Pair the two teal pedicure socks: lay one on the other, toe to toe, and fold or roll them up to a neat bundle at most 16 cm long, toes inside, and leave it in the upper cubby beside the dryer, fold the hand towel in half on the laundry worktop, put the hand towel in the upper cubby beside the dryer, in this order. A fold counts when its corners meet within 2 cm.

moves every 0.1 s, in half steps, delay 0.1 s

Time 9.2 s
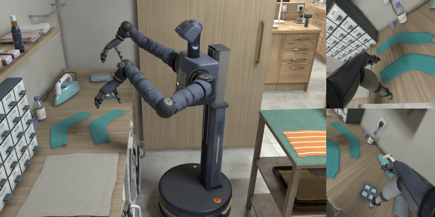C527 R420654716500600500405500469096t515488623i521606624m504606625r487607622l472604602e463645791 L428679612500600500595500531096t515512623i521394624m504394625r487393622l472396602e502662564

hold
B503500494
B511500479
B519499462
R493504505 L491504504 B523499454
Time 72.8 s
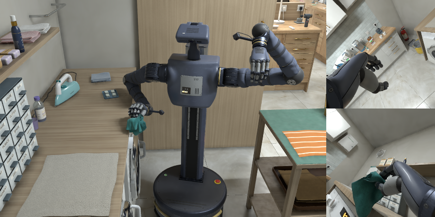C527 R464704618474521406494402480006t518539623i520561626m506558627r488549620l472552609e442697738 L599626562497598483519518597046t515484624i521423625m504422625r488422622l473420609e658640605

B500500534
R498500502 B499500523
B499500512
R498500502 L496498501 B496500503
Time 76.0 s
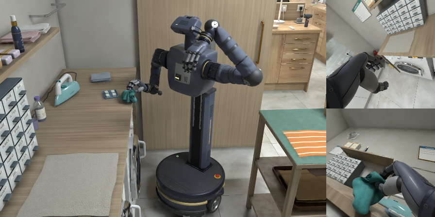C527 R444705718425521437484402487006t518539623i520561626m506558627r488550620l472552609e492696828 L523626595487598488570518569046t515484624i521423625m504422625r488422622l473420609e600639598

B500500417
B500500419
B500500420
B500500423
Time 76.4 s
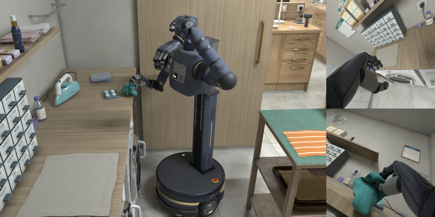C527 R445705741413521455481402491006t518539623i520561626m506558627r488550620l472552609e512696837 L495626604485598491584518552046t515484624i521423625m504422625r488422622l473420609e575639590

B500500426
B500500430
B500500434
B500500439
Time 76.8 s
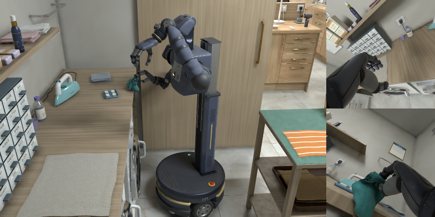C527 R452705766405521478480402495006t517539623i520561626m506558627r488550620l472552609e544696843 L467626620483598495594518530046t515484624i521423625m504422625r488422622l473420609e537639588

B500500444
B500500450
L502500498 B500500457
B500500464
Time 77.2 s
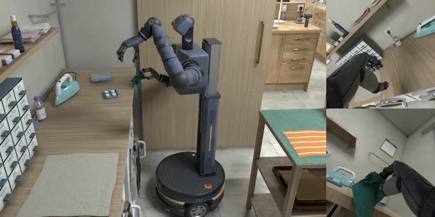C527 R459705779403521491479402498006t517539623i520561626m506559627r488550620l472552609e559696842 L453626633483598497597518516046t515484624i521423625m504422625r488422622l473420609e520639591

R500500498 B500500471
B500500478
B500501485
R500498498 L502500498 B500501492
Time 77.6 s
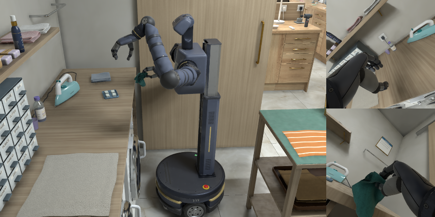C527 R463705786402521499479402500006t517539623i520561626m506559627r488550620l472552609e570696841 L446626641482598498598518508046t515484624i521423625m504422625r488422622l473420609e507639594

hold
hold
R500500500
hold
hold
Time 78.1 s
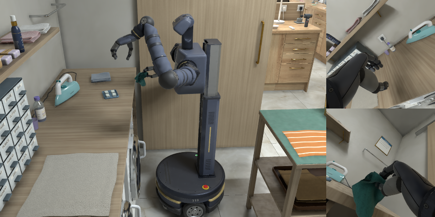C527 R464704787402521500479402500006t517539623i520561626m506559627r488550620l472552609e572697840 L445626642482598499598518507046t515484624i521423625m504422625r488422622l473420609e506639595

B500500500
R500502500 L500502500
R500508500e500508500 L500508500e500508500
R500516500e500518500 L500516500e500518500
R500524500e500526500 L500524500e500526500
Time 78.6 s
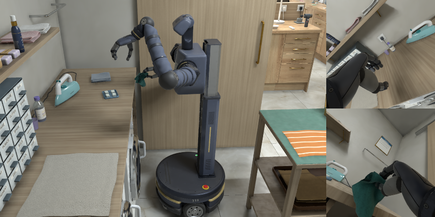C527 R464707787402521500479402500006t517539623i520561626m506559627r488550620l472552609e571698840 L445628642482598499598518507046t515484624i521423625m504422625r488422622l473420609e506641595

R500532500e500534500 L500532500e500532500
R500540500e500540500 L500540500e500540500
R500546500e500544498 L500546500e502544498
R500550500e500544498 L500550500e504546496
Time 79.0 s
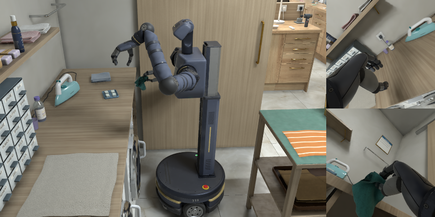C527 R464714787402521500479402500006t517539623i520561626m506559627r488550620l472552609e571704840 L445635642482598499598518507046t515484624i521423625m504422625r488422622l473420609e506647594

R500544500e500542498 L500546500e502542498
R500538500e500540500 L500538500e500538500
R500538500e500540500 L500536500e500538500
R500536500e502538500 L500536502e498538502
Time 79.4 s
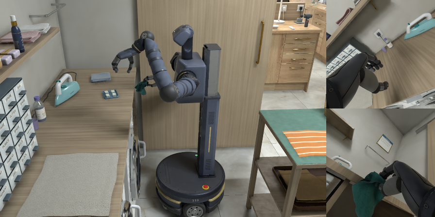C527 R464724787402521500479402500006t517539623i520561626m506559627r488550620l472552609e571714840 L445645642482598499598518507046t515484624i521423625m504422625r488422622l473420609e506657594

R500538500e502538500 L500538502e500538500
R500538500e500538500 L500538500e500538500
R500536500e500538500 L502536500e500538500
R500536500e502538500 L500536500e500538500
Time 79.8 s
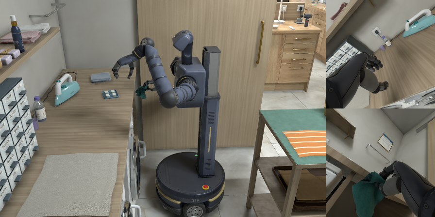C527 R464732787402521500479402500006t517539623i520561626m506559627r488550620l472552609e571722840 L445653642482598499598518507046t515484624i521423625m504422625r488422622l473420609e506665594

R500536500e502538500 L500536500e500538500
R500536500e502538500 L500538500e500538500
R500538500e500538500 L500538500e500538500
R500538500e500538500 L500538500e500538500
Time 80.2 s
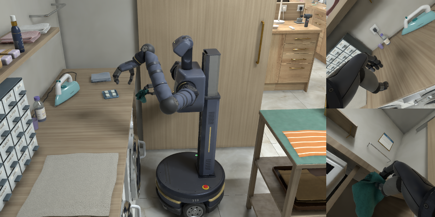C527 R464741787402521500479402500006t517539623i520561626m506559627r488550620l472552609e571732840 L445663642482598499598518507046t515484624i521423625m504422625r488422622l473420609e506676594

R500538500e500538500 L500538500e500538500
R500536500e502538500 L500536500e500538500
R500536500e502538500 L500536500e500538500
R500536500e502538500 L500536500e500538500
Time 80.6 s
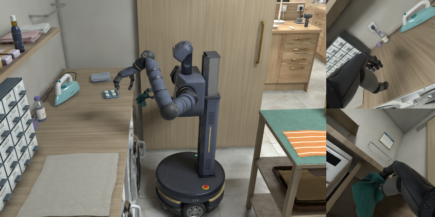C527 R464750787402521500479402500006t517539623i520561626m506559627r488550620l472552609e571741840 L445671642482598499598518507046t515484624i521423625m504422625r488422622l473420609e506684594

R500540500e500538500 L500540500e500538500
R500536500e502536500 L500536500e500536500
R500536500e502536500 L500534500e500536500
R502534500e502536500 L502534500e500536500
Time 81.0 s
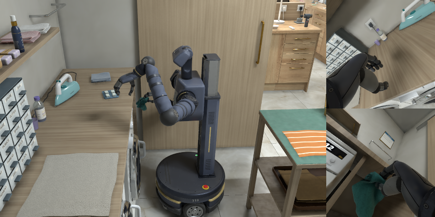C527 R464757787402521500479402500006t517539623i520561626m506559627r488550620l472552609e571747840 L445678642482598499598518507046t515484624i521423625m504422625r488422622l473420609e506690594

R500536500e502538500 L502536500e500538500
R500536500e500538500 L500536500e500536500
R500538500e500538500 L500538500e500538500
R500538500e500538500 L500538500e500538500
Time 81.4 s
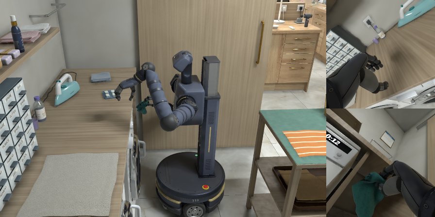C527 R464766787402521500479402500006t517539623i520561626m506559627r488550620l472552609e571757840 L445687642482598499598518507046t515484624i521423625m504422625r488422622l473420609e506700594

R500536500e502538500 L500536500e500536500
R500536500e502538500 L500536500e500536500
R500536500e502538500 L500536500e500538500
R500532500e502536500 L500532500e498536502
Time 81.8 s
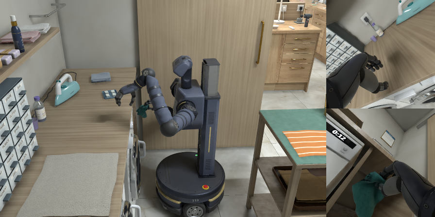C527 R464774787402521500479402500006t517539623i520561626m506559627r488550620l472552609e571765840 L445695642482598499598518507046t515484624i521423625m504422625r488422622l473420609e506708594

R500524500e502532502 L500524500e496530504
R500516500e502522502 L500516502e496520504
R500508500e502510500 L500508500
Re500502500
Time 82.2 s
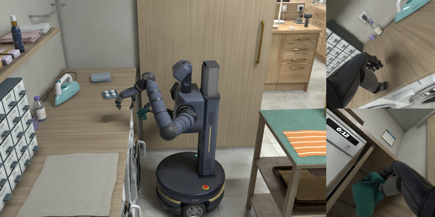C527 R464778787402521500479402500006t517539623i520561626m506559627r488550620l472552609e571770840 L445699642482598499598518507046t515484624i521423625m504422625r488422622l473420609e505713595

hold
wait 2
L500502500
hold
R486502508500502496500
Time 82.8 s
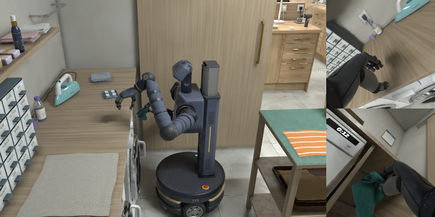C527 R464778787402521500479402500006t517539623i520561626m506559627r488550620l472552609e571770841 L445699642482598499598518507046t515484624i521423625m504422625r488422622l473420609e506713595

R448508529500506486500
R415514545498510478500
R403516547498510476500
R403514543498508478500e442550501
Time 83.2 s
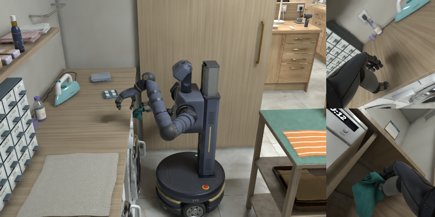C527 R451781794405532505468405502006t517539623i520561626m506559627r488550620l472552609e568775840 L445699642482598499598518507046t515484624i521423625m504422625r488422622l473420609e506713595

R403514537498508480500e420540517
R402516531498508480500m499484492e404530525
R398518526498506482500e396522524
R396520524498506484500e392516518
